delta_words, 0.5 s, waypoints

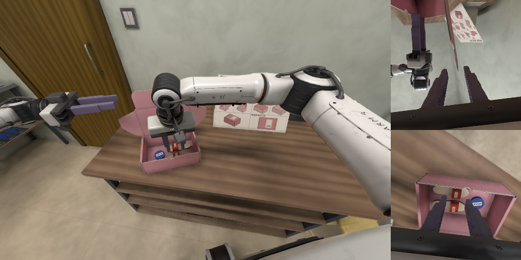R -75 386 320, -5 98 20, -97 0 -23, 42. L -278 230 386, 97 0 24, -24 0 97, 36. Base. Head -14 43. Camera 1167, 0 68 73, 100 0 0

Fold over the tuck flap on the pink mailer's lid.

R right 99 up 75 away 27 tipnear 1 cw 31 close 8 L right 0 B500500500 E501500
